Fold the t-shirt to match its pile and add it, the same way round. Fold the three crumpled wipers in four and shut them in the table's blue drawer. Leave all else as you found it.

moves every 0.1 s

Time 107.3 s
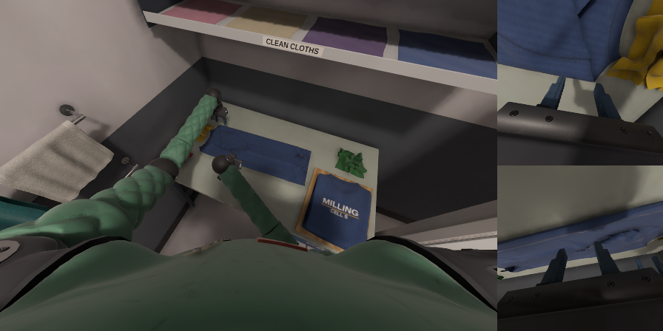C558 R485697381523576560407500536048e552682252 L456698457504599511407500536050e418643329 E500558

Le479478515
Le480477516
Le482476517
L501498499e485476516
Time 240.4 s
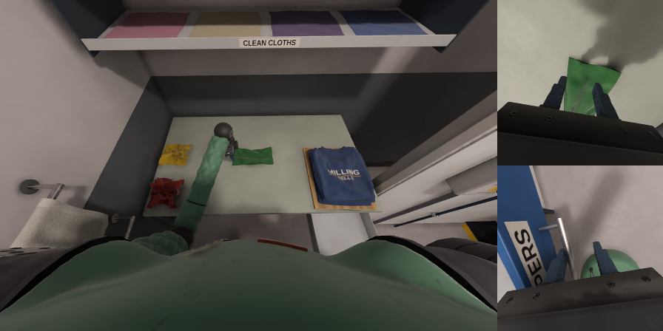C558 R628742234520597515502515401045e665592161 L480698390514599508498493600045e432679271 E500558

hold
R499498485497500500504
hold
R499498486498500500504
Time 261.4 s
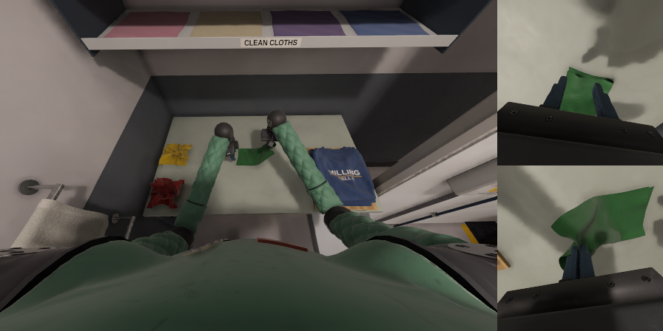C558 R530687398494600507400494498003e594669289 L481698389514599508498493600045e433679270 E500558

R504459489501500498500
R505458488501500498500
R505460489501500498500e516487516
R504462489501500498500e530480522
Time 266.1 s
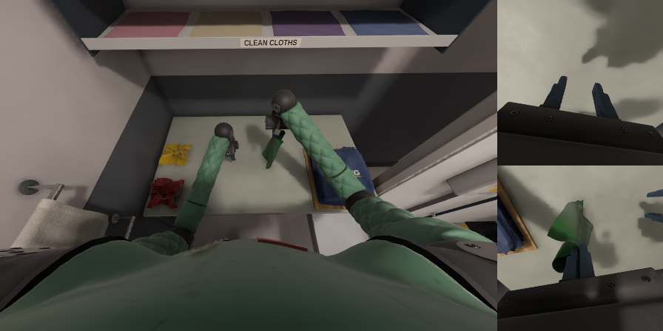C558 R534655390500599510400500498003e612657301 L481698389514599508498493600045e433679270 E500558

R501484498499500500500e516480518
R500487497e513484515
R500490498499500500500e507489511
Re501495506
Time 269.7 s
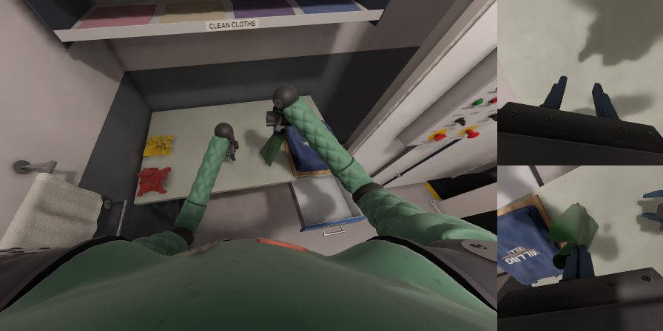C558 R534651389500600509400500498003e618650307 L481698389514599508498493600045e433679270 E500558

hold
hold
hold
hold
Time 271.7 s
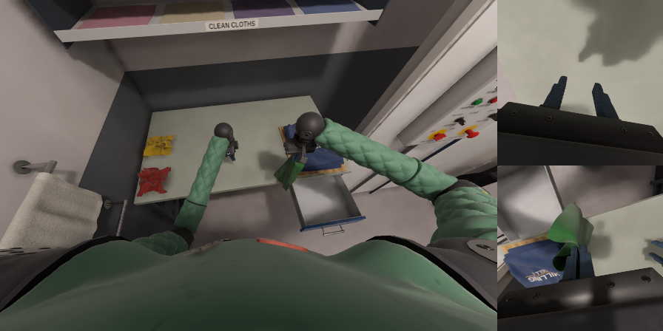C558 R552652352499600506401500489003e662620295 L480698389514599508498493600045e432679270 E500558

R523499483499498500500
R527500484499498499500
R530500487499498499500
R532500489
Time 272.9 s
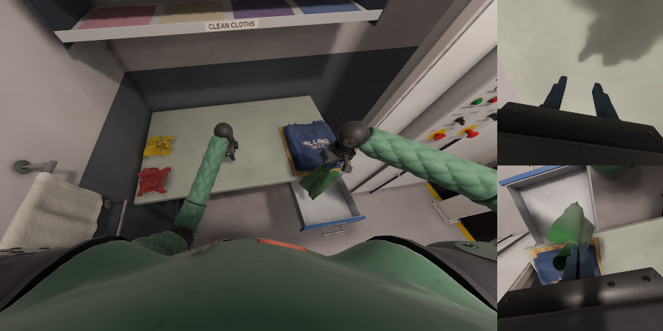C558 R587656345500600503401500484003e686594267 L480698390514599508498493600045e432679271 E500558

R524512503501500500500
R524514503
R525516503
R524517503
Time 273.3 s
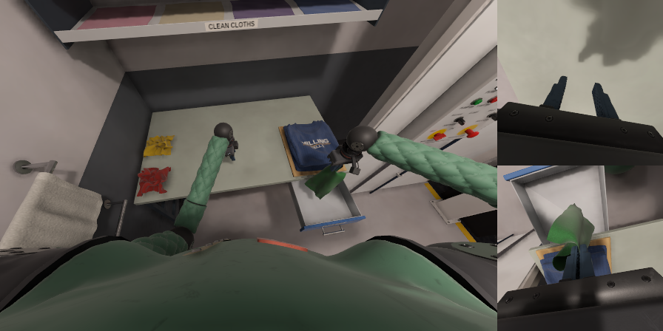C558 R598664347499600503401500484003e689587261 L480698390514599508498493600045e432679271 E500558

R522517503
R520516503
R519516503
R516514502
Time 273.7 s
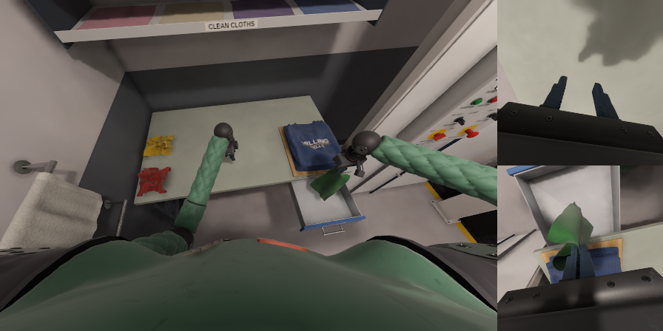C558 R607671348499600503401500484003e691584258 L479698390514599508498493600045e432679271 E500558

R513511502
R508507501
R505504500
R502502500
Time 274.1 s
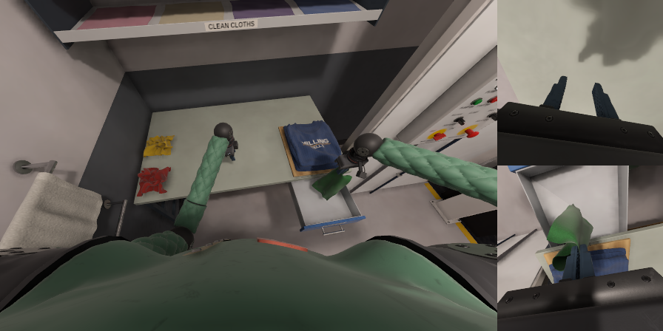C558 R610675349499600504401500484003e691583257 L479698390514599508498493600045e432679271 E500558

hold
hold
hold
hold
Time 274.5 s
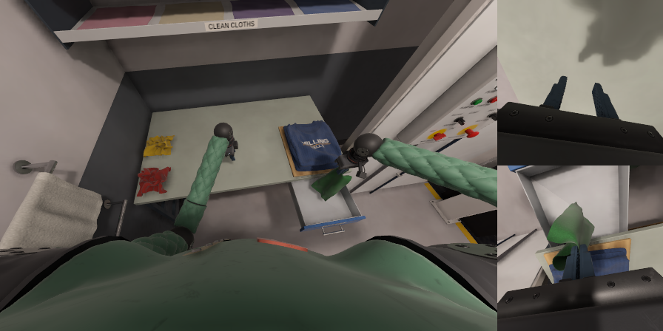C558 R610675349499600504401500484003e691584257 L479698390514599508498493600045e432679271 E500558

hold
R500498498
hold
hold
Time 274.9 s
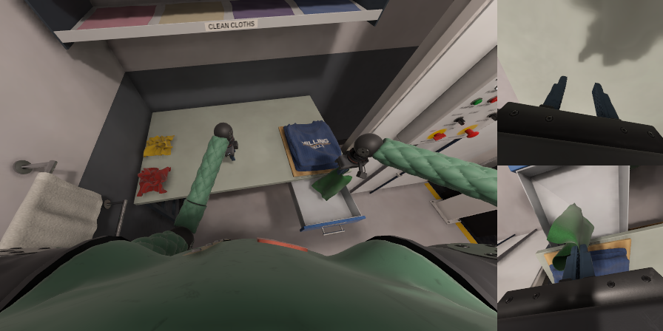C558 R610675349499600504401500484003e691583257 L479698390514599508498493600045e432679271 E500558

hold
R499498499
hold
hold
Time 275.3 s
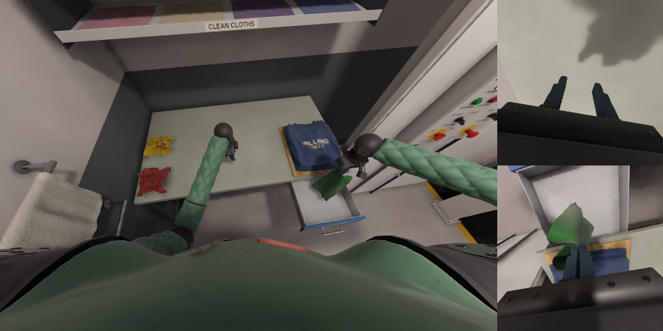C558 R610675349499600504401500484003e691583257 L479698390514599508498493600045e432679271 E500558

hold
hold
hold
hold
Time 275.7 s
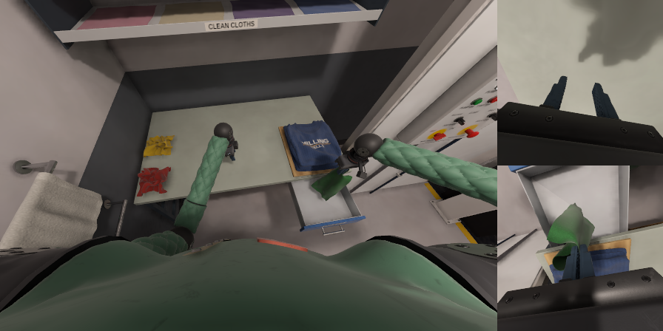C558 R610675349499600504401500484003e691583257 L479698390514599508498493600045e432679271 E500558

hold
hold
hold
hold
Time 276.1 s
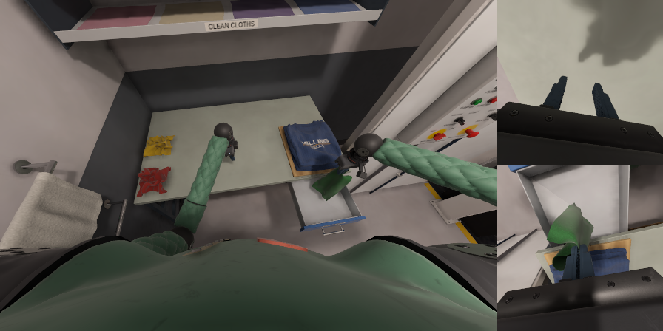C558 R610675349499600504401500484003e691583257 L479698390514599508498493600045e432679271 E500558

R499501499500502500500
R498504500500505500500
R498509502500507500500
R498512503500509500500
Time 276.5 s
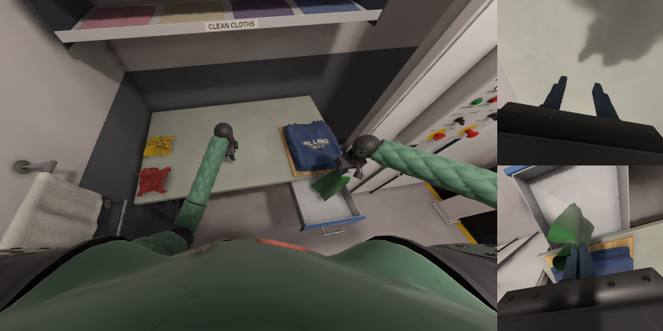C558 R610678350499600503400499491003e691585257 L479698390514599508498493600045e432679271 E500558

R497516503500509499500
R497517503500509499500
R497517502500508500500
R499516501501507500500
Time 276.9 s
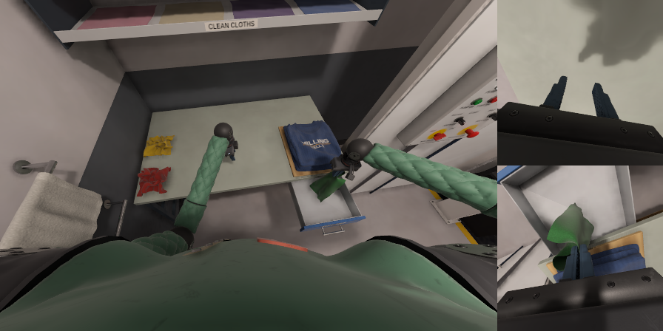C558 R610685351500600503400500504003e688592258 L479698390514599508498493600045e432679271 E500558

R500514499
R502513499
R506513500500499500500
R508514501
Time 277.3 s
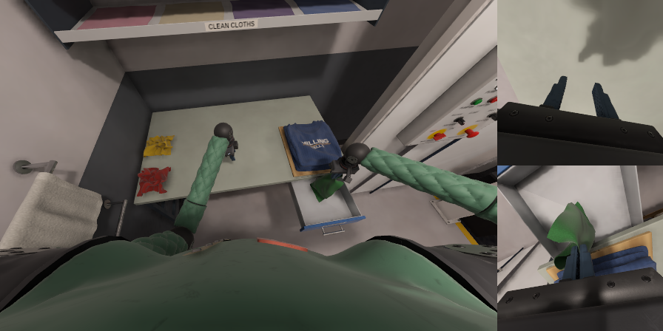C558 R611691352500600504400500505003e688594258 L479698390514599508498493600045e432679271 E500558

R511514501500498500500
R514514502
R516514502501498499500
R517514502
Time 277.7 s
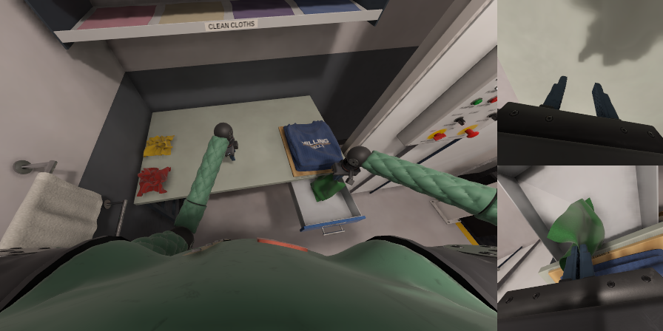C558 R617699353500600504400500502003e687595257 L479698390514599508498493600045e432679271 E500558

R518514502501498500500
R520514503501498500500
R519513503501498500500
R519512503500498500500
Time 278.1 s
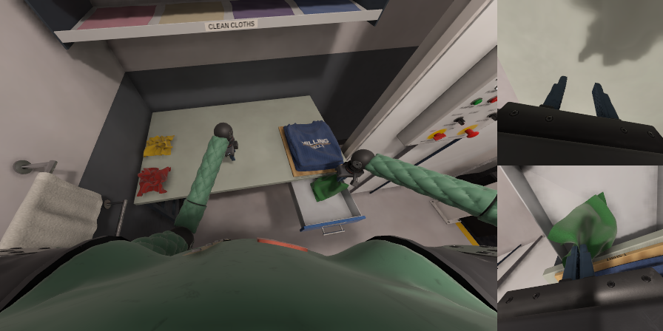C558 R626705355500600505400500499003e688595256 L479698390514599508498493600045e432679271 E500558

R518511503500498500500
R518510502
R516509502501498499500
R515508502
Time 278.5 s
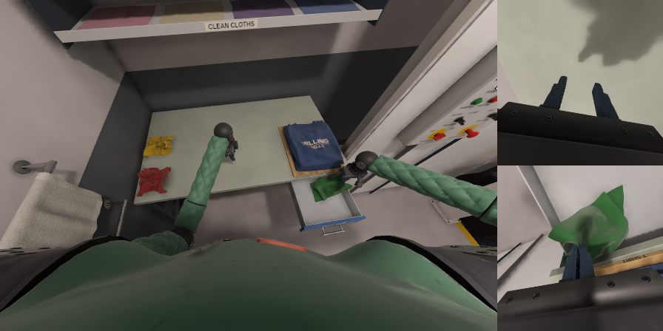C558 R633710356500600505400500496003e688595256 L479698390514599508498493600045e431679271 E500558

R512507501501498500500
R510505501
R508503500500499500500
R504500500500499499500
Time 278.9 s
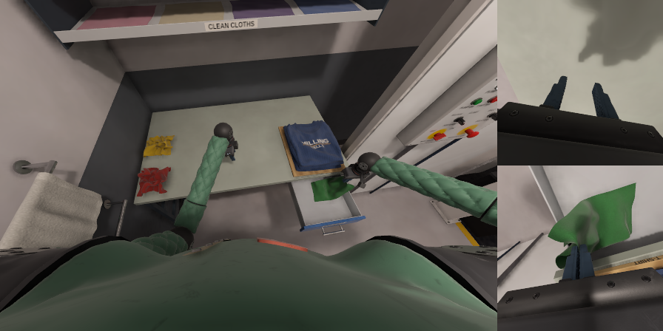C558 R637713357499600505400500495003e688595256 L479698390514599508498493600045e431679271 E500558

R501499500
hold
R499499499500500500500
hold
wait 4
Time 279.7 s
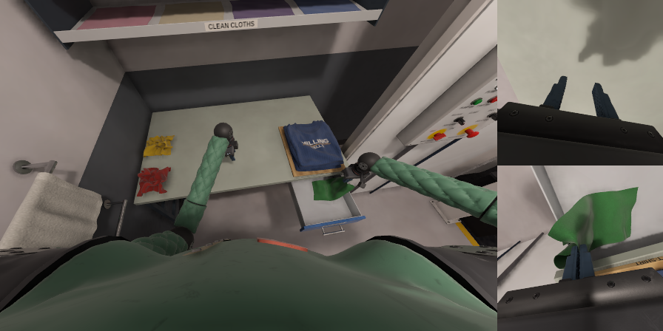C558 R638713357500600505400500494003e688595256 L479698390514599508498493600045e431679271 E500558

R497499499501500498500
R494501499502500496500
R490504498502500494500
R487506497502500493500
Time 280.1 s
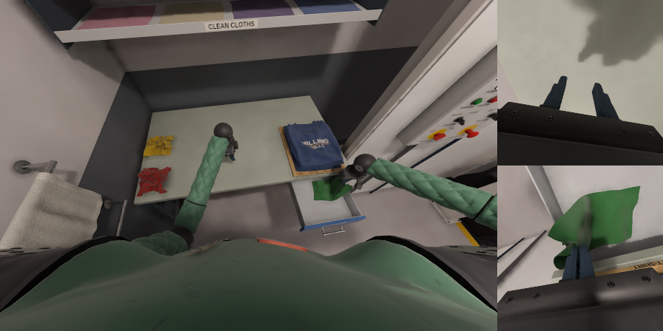C558 R636714357504600507400505494003e687597256 L479698390514599508498493600045e431679271 E500558

R484507497502500492500e492517508
R483509497502499491500
R484509497503499491500
R484509497503500492500
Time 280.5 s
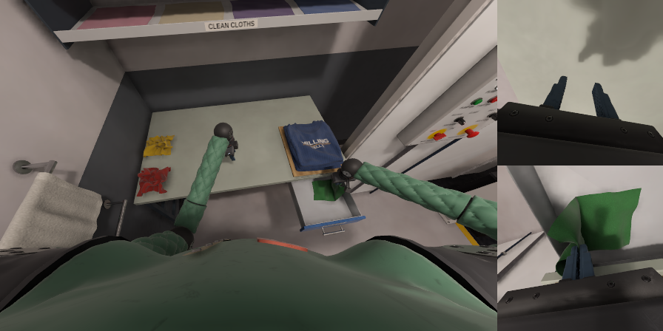C558 R629719356517598511402518494002e684604258 L479698390514599508498493600045e432679271 E500558

R485509497503500492500
R485510497503499492500
R485511497503499491500
R485511498503500491500
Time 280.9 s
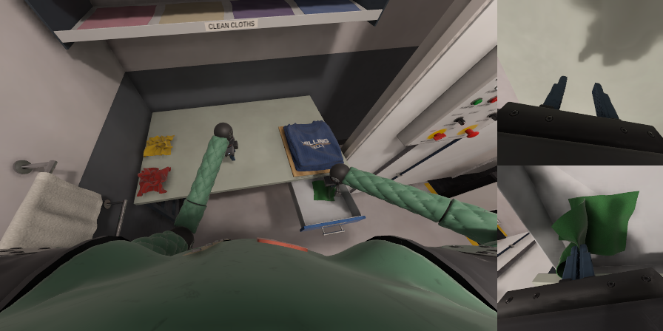C558 R623724355529595515405530494002e679612260 L479698390514599508498493600045e432679271 E500558

R485512498503500491500
R486511498503499491500
R486511498503499491500
R487510498502499492500
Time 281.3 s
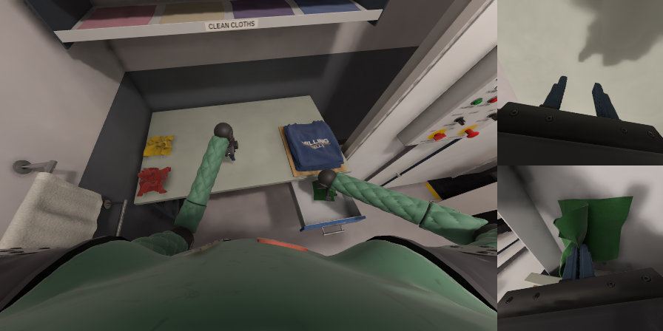C558 R617729354540590519409541495002e674621262 L480698390514599508498493600045e432679271 E500558

R487510498502499493500
R487509498502499493500
R487510497502499493500
R488510498502499492500
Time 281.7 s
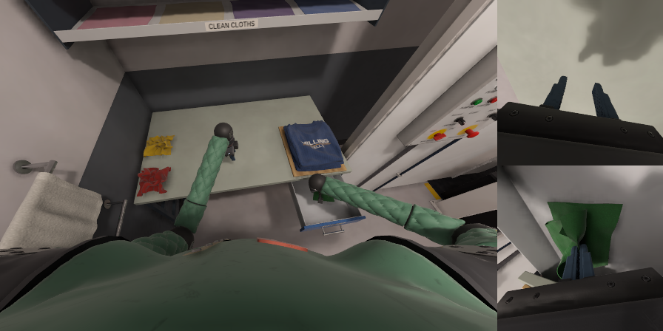C558 R612734354548585522414550495002e668629264 L480698390514599508498493600045e432679271 E500558

R488509498502500493500
R489507499501500494500
R493505498501499494500
R495503499501499495500
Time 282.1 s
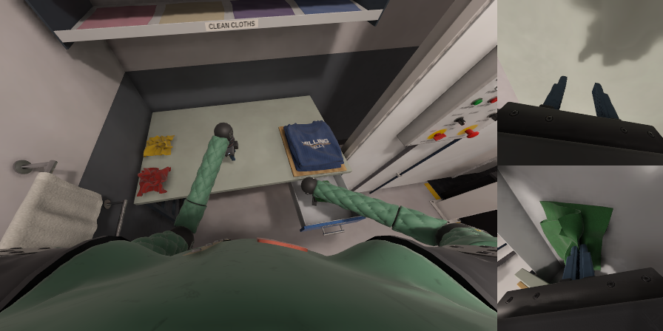C558 R609737353554581524418557495002e663635265 L480698390514599508498493600045e432679271 E500558

R497500499
hold
hold
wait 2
R498499499500500498500
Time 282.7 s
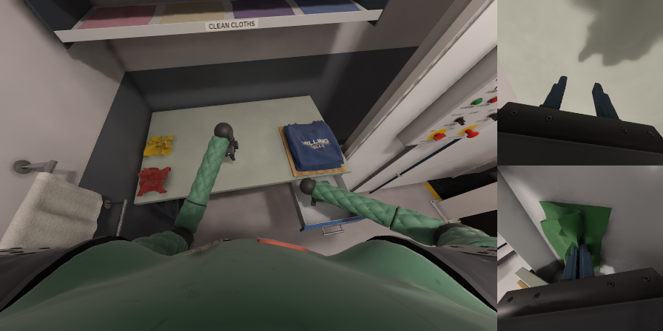C558 R609738353556579524419559495002e662636266 L480698390514599508498493600045e432679271 E500558

R497499499500500496500
R495499499501500495500
R495499499501500495511
R496499499e494504508
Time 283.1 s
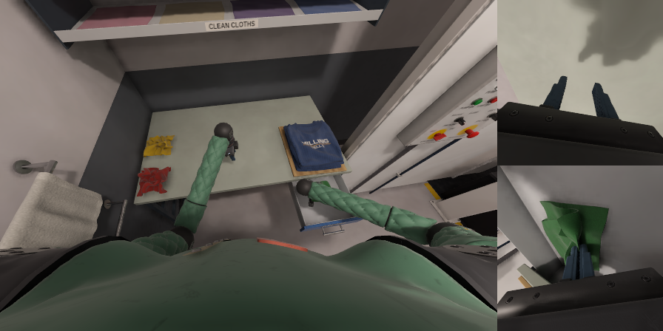C558 R607738353561575525423564495002e659638267 L480698390514599508498493600045e432679271 E500558

R496498499500500499516
R493498499
R489498497500500501504
R487497497
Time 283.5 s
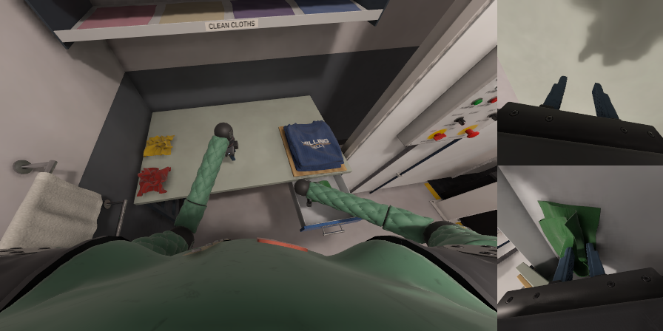C558 R604738353561576525423563495022e658639268 L480698390514599508498493600045e432679271 E500558

R486497497500500501503
R487497497500500502500
R490496497500500503503
R496493498499500505500
